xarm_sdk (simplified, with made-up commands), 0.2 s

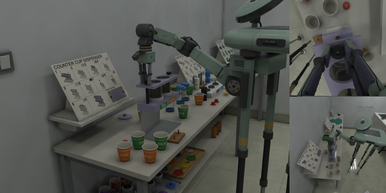R 508 410 327, 0 2 -100, 100 4 0, 27. Base. Camera -552 1386 682, 71 -64 -29, -68 -73 -4
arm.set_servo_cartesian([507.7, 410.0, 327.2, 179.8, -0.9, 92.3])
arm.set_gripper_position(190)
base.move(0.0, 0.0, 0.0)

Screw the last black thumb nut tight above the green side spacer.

arm.set_servo_cartesian([509.6, 405.0, 327.2, 179.3, 0.0, 64.2])
arm.set_gripper_position(70)
base.move(-0.1, 0.0, 0.0)
